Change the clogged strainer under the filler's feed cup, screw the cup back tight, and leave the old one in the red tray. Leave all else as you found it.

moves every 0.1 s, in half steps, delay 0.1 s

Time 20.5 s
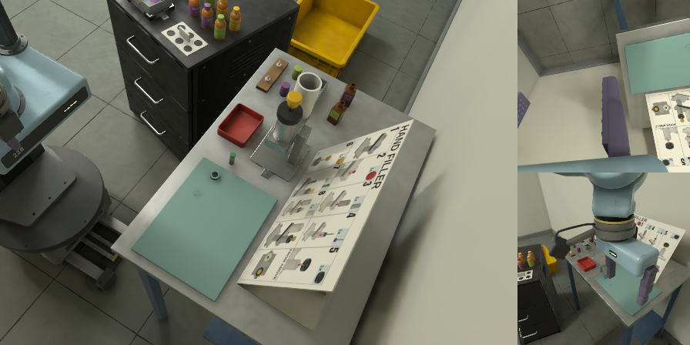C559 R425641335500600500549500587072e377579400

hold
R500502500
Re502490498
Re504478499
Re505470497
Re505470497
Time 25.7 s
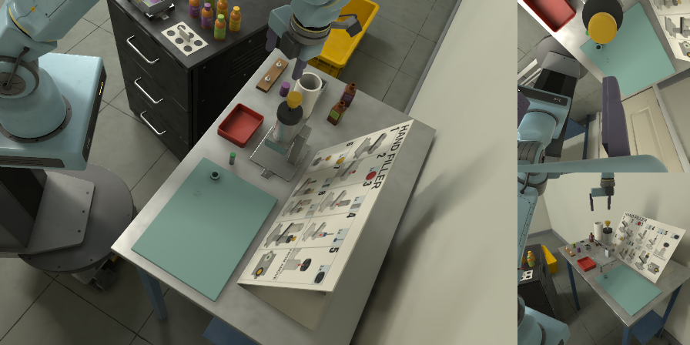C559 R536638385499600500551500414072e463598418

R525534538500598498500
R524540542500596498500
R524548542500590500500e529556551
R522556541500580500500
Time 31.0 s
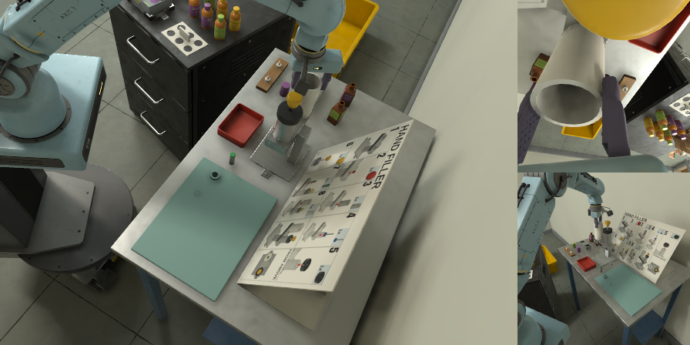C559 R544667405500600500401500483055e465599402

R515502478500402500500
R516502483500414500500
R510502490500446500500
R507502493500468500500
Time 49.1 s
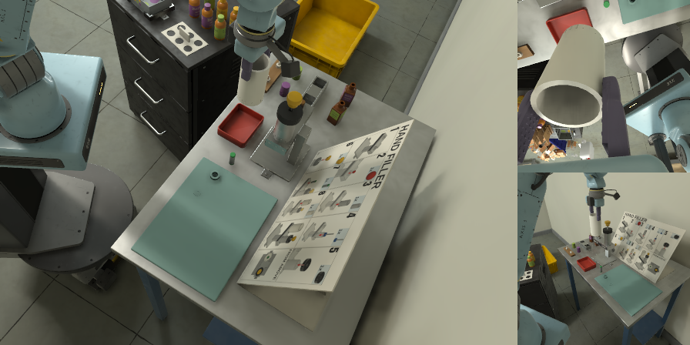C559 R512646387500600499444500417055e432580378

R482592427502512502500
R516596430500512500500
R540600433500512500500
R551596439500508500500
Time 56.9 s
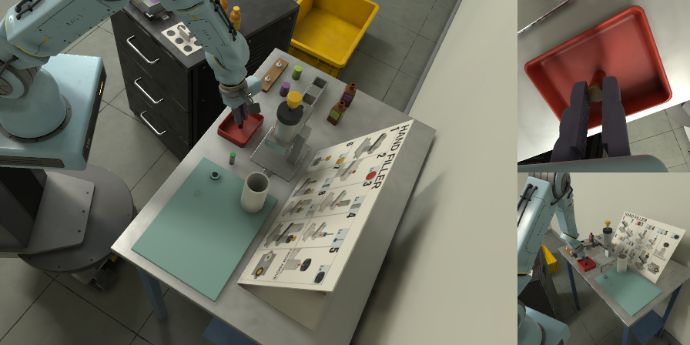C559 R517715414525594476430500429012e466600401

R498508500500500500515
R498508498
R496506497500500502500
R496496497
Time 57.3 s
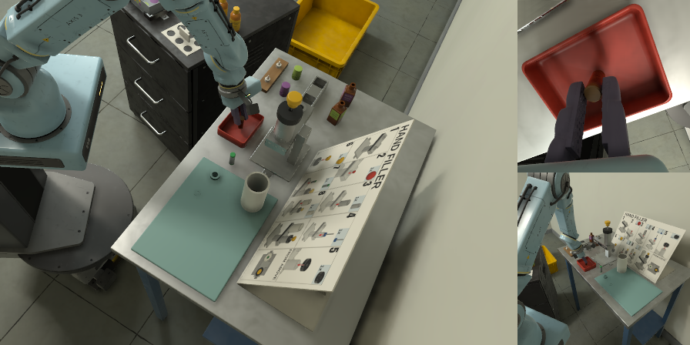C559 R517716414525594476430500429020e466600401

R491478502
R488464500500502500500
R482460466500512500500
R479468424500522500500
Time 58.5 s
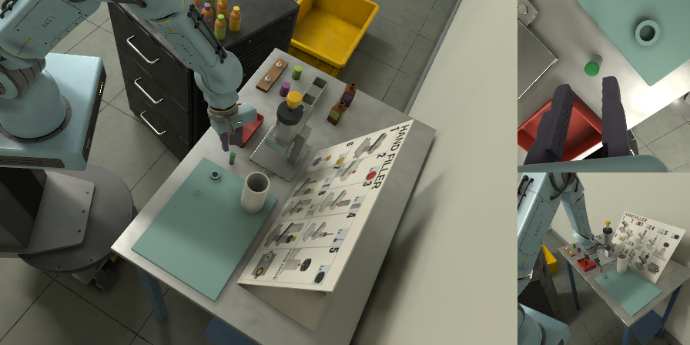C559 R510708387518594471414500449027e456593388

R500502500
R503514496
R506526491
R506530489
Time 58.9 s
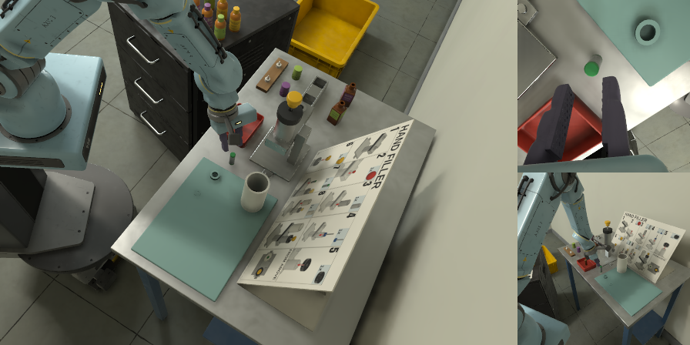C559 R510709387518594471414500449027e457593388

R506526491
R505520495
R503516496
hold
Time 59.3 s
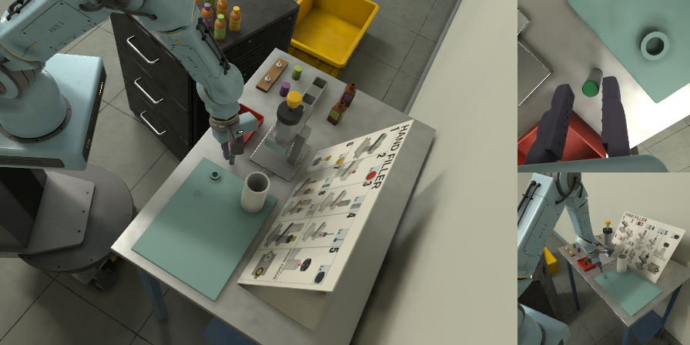C559 R511715385518594471414500449027e461597388

hold
R500500500
hold
R500500500500500500479
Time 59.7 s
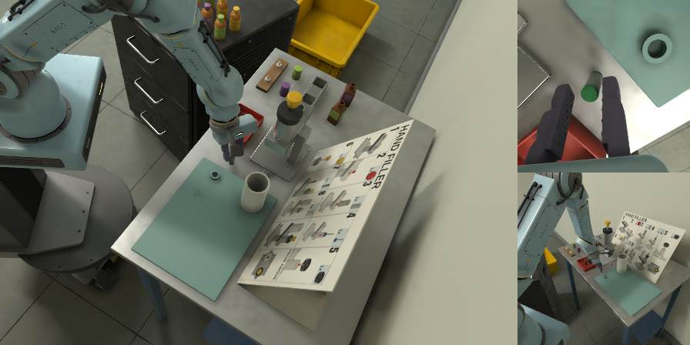C559 R511716385518594471414500449027e462598388

R502500500
R504500503
R504500503
R504500503
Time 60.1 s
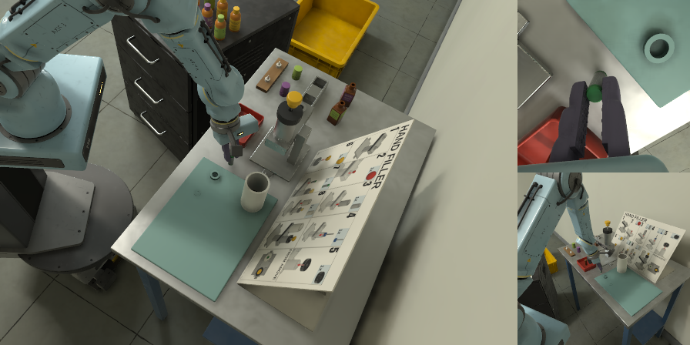C559 R512716385518594471414500449013e462598388

R502498500
R502492500
R500472500
R502448500
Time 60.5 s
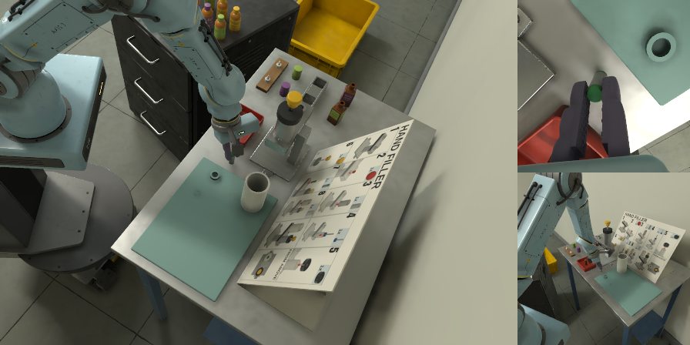C559 R512714386518594471414500449012e462598388

R509416506500498500500
R520392512500496502500
R531382518500494502500
R542384525500492500500
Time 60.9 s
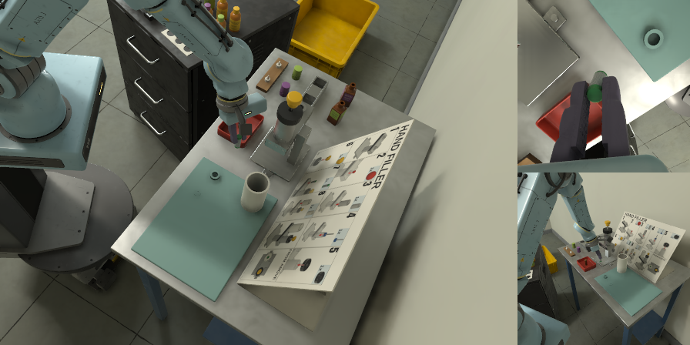C559 R515695387518594471415500447012e452589387

R555392531500488500500
R566404538500486500500
R584432550500482500500
R594464558500480500500
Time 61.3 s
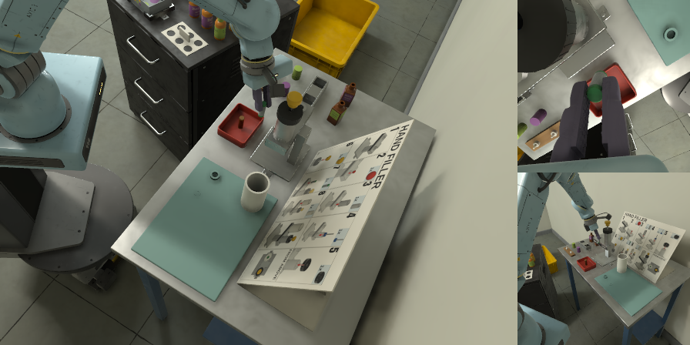C559 R528672395521594473420500440012e447585389

R587500552500482500500
R573520541500484500500
R551526529500490500500e548540506
R533522519500494500500e530528502
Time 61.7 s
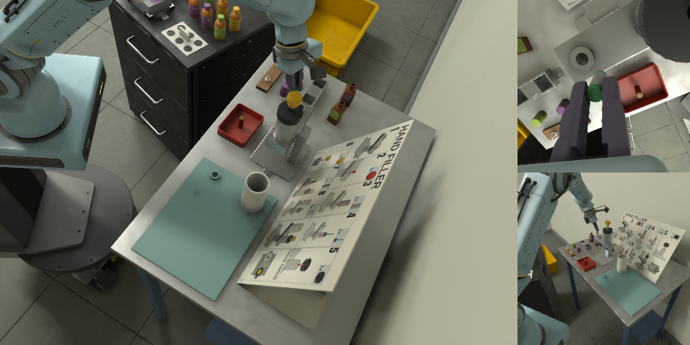C559 R545672405523594476428500430012e459594393

R515510509500496498500e514514501
R505504503
hold
hold
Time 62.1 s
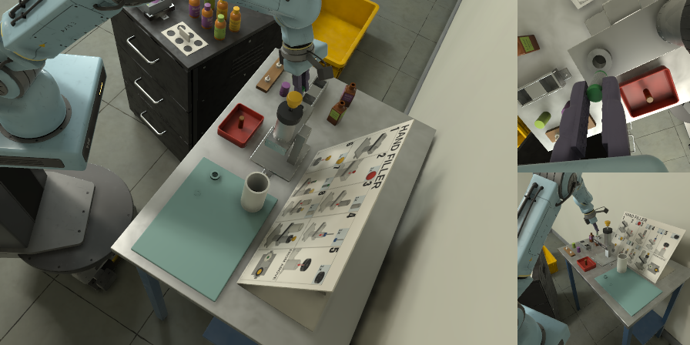C559 R548674407525594476430500429012e463598393

R507508493
R513514486
R511518488
R505516497
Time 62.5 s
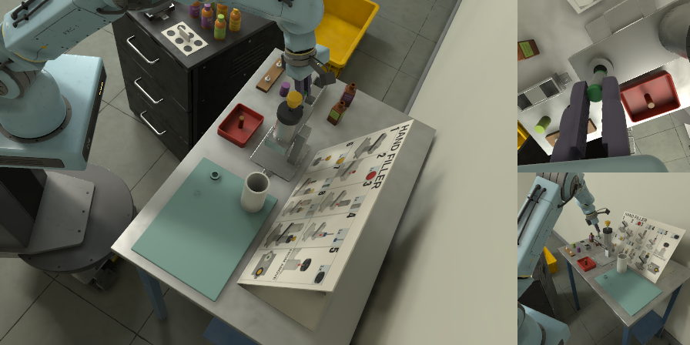C559 R550676405524594476430500429012e465600392

R502516500
R500512500
hold
hold
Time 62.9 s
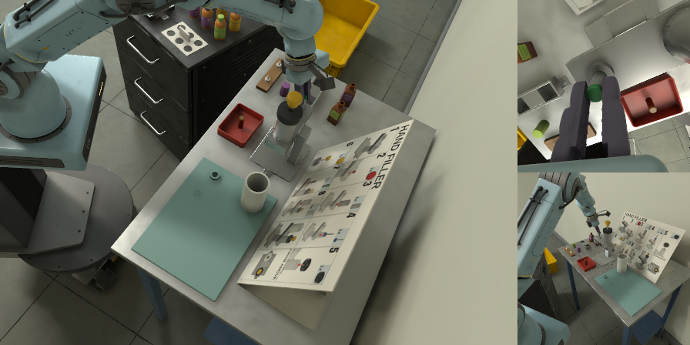C559 R550679405525594476430500429012e466601392

R500500500
hold
R500502500
R500512500
R500522500
R500522500
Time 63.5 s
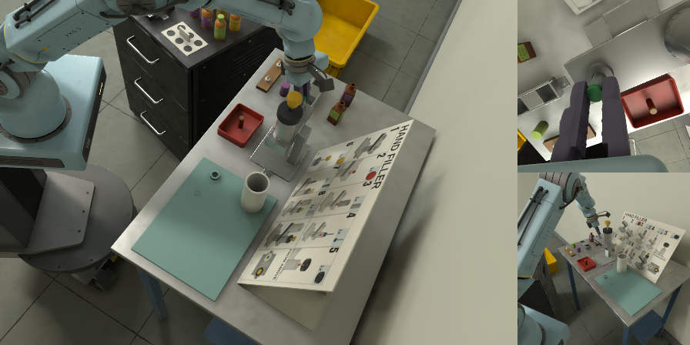C559 R550681405525594476430500429012e466601392

R500516500
R500508500
hold
hold
R500504498500500502540
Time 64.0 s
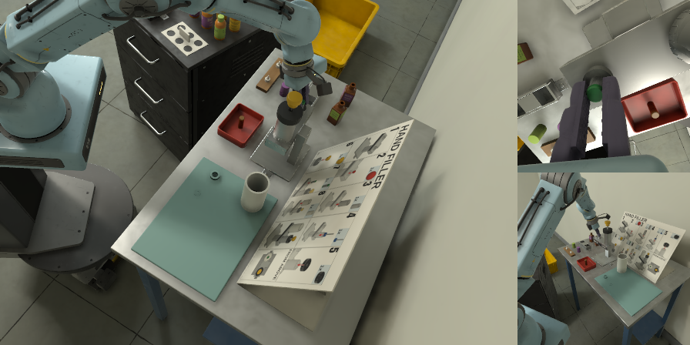C559 R550683405525594476430501429012e467602392

R498504498500500502540
R496502497500500500540
R496496497500500498540
R493480503500500500534
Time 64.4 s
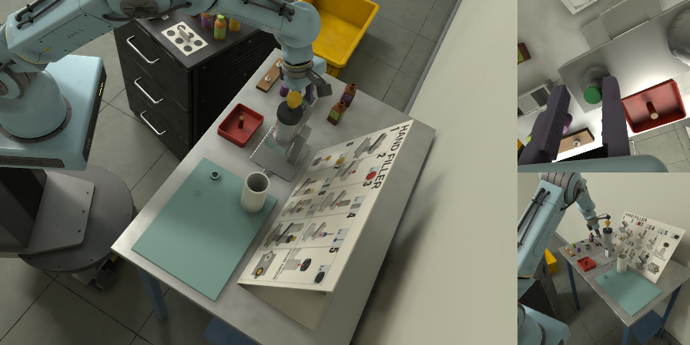C559 R550684405524594476430500429031e467602392

R484458507
R461436502502500502500
R437430487503500505500
R417444467507500505500
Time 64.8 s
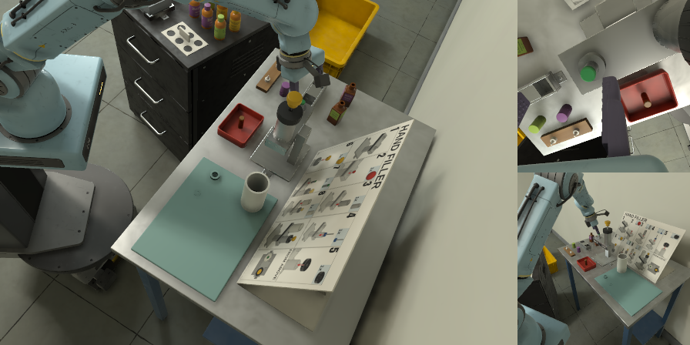C559 R545676405524594477430500428072e462597392

R406470450509500508500
R403488436510500510500
R405496426512500513500
R420502412512502513500
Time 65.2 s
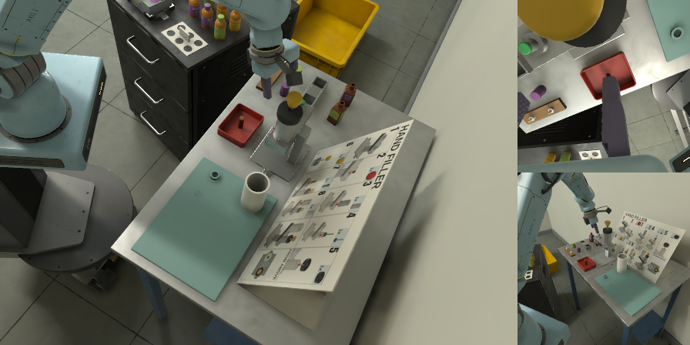C559 R526667396519596482430500428072e445585385

R440502400513502515500
R475502391513500515500e485512434
R506506389513500515500
R525526395512500513500
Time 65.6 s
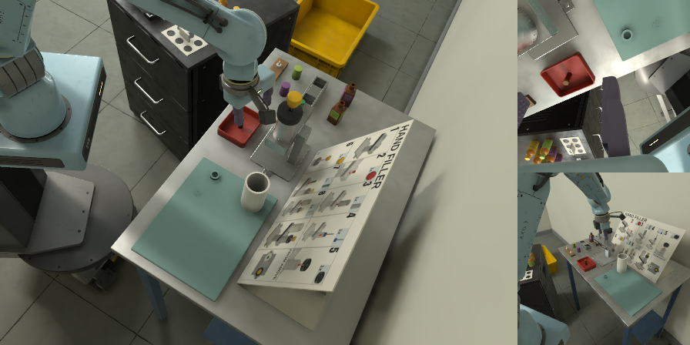C559 R514667375510599491430500428072e435583374

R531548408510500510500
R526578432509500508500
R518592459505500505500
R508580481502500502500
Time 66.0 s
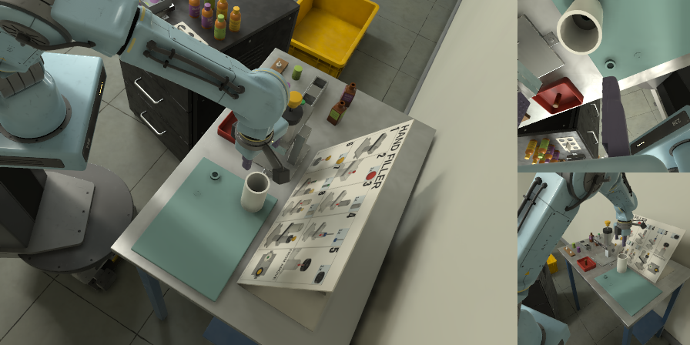C559 R519677356501600499430500428072e444594360

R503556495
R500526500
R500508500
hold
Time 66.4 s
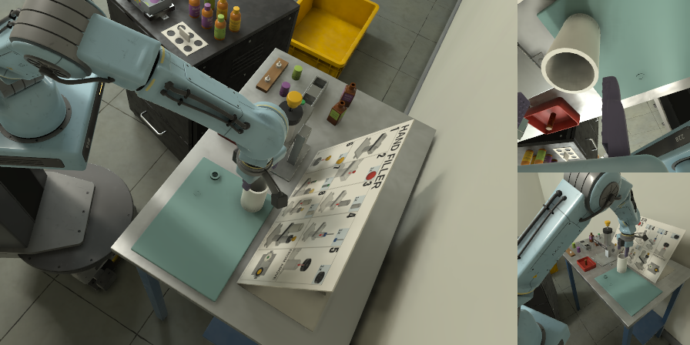C559 R521690353500600500430500428072e449600356

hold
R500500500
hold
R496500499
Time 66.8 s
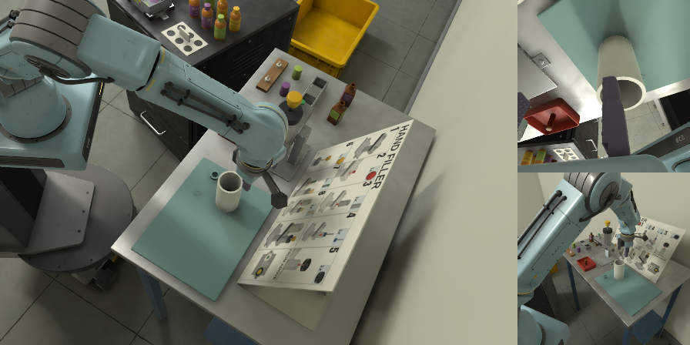C559 R521690353500600500430500428072e449600356

R484500499
R468500498
R447500498
R437500498
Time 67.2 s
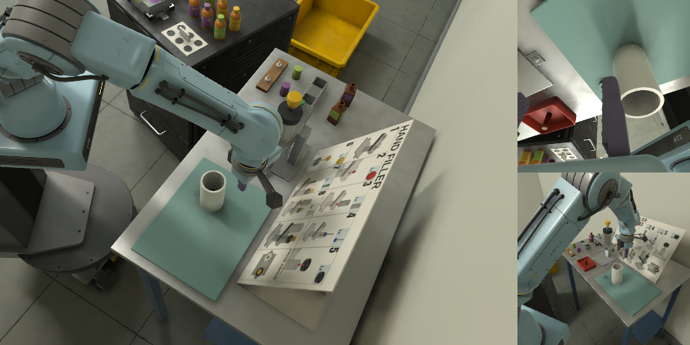C559 R517690353500600500430500428072e446598356

R445500497
R464500499
hold
R494500499
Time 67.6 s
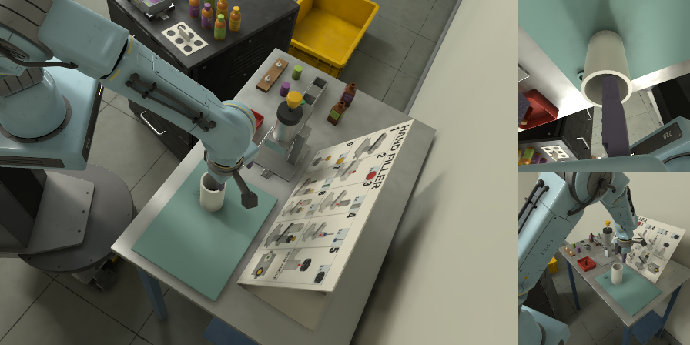C559 R506690352501600500430500428072e439593356

hold
R500500500
R496500501
R480500500
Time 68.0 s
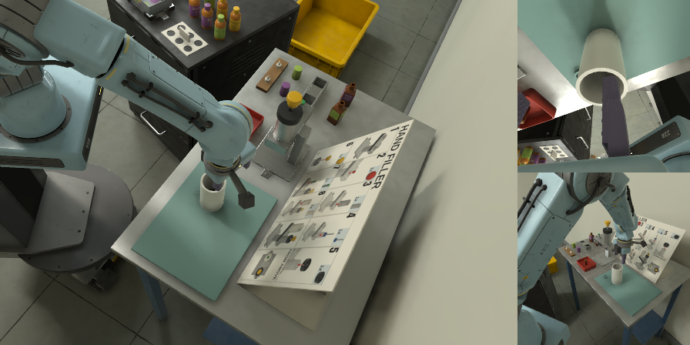C559 R505690352500600500430500428072e438593356

R464500497
R458500498
R462500498
R478500500
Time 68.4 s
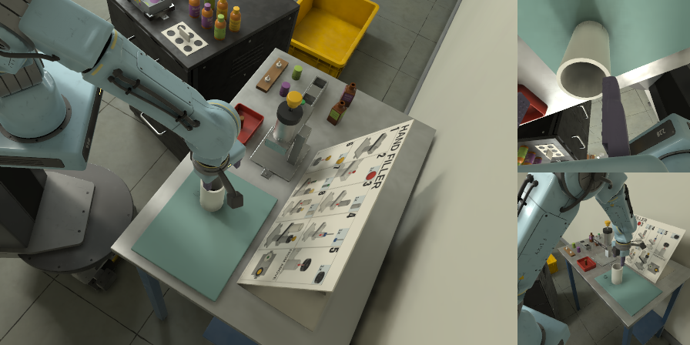C559 R499691352500600500430500428072e434590357

hold
hold
hold
R502514500500500500495
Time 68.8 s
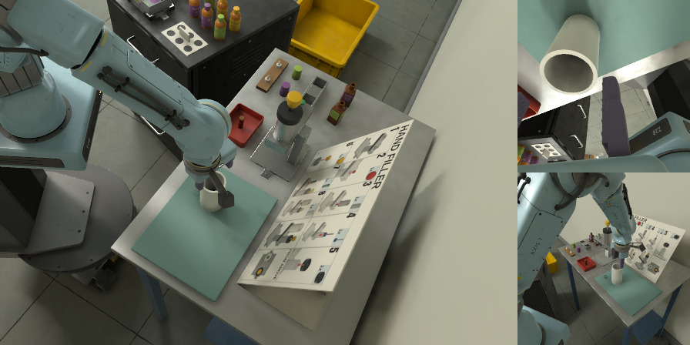C559 R496691352500600500430500428072e432589357

R504530503
R505538503
R504538503
R503530505
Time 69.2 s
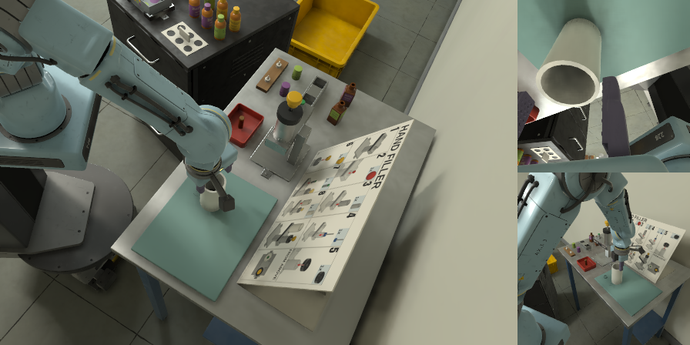C559 R497696352500600500430500428067e435591355

R503522505
R502512502
hold
hold
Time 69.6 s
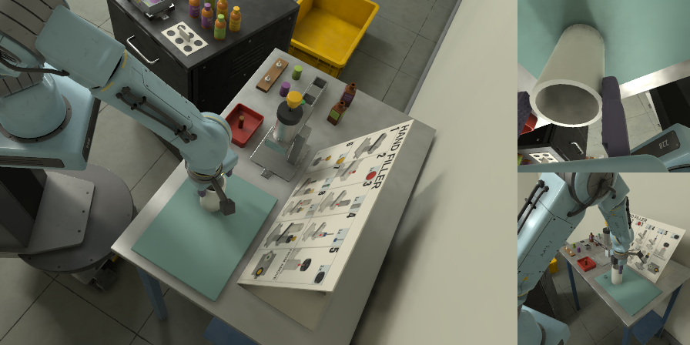C559 R497701353500600500430500429067e438594354

R500500500500500500477
hold
R502500502
hold
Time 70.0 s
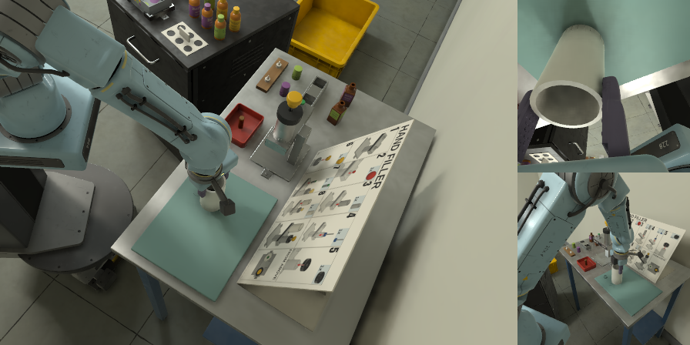C559 R497701353500600500430500429055e438594354

hold
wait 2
R500498500
R500494500
R500474500
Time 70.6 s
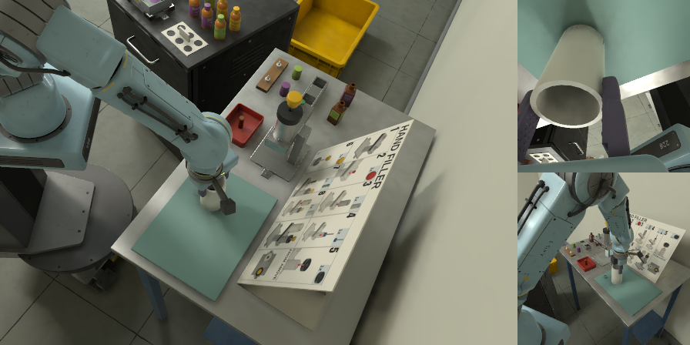C559 R498701353500600500430500428055e438594355

R497450505
R487422524500498500500
R479404543500494500500
R472398558500492500500
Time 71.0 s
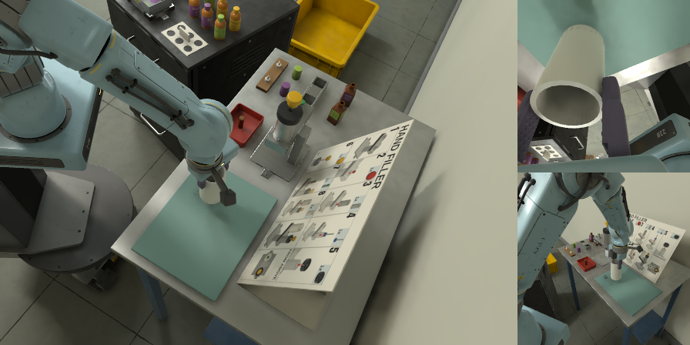C559 R497691355500600500431500428055e433588359

R469398563502492502500
R472400566502490502500
R482400570500490500500
R506404573500490500500
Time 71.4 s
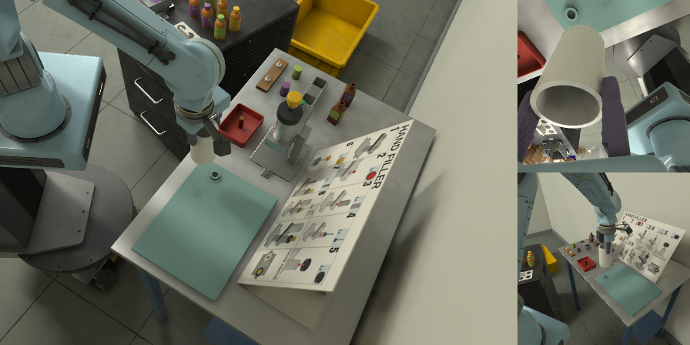C559 R490669368500600500436500423055e420577373

R533412570502490502500
R565424564502490502500
R586436558500490500500
R604454550500490500500
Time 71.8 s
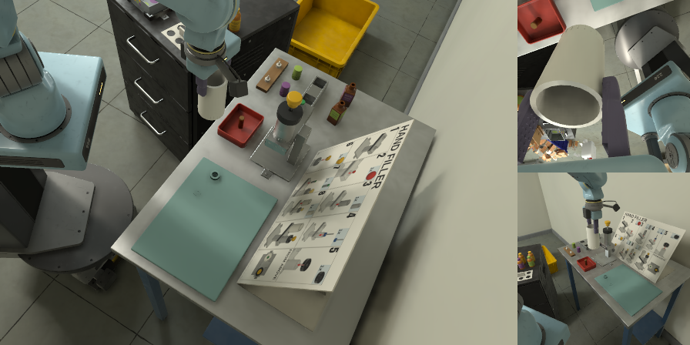C559 R496649383500600500442500419055e419574381

R610468541500490500500
R617478536500492500500
R618490534500492500500
R616508531500492498500
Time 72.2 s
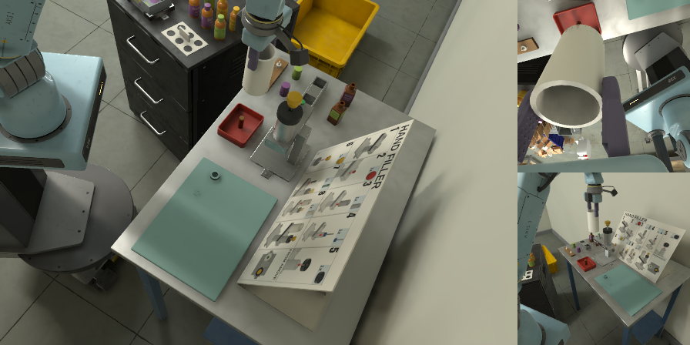C559 R520641393499600500448500415055e440584378

R610528530500494498500
R589556524500494500500e590578518
R564578517
R535578507
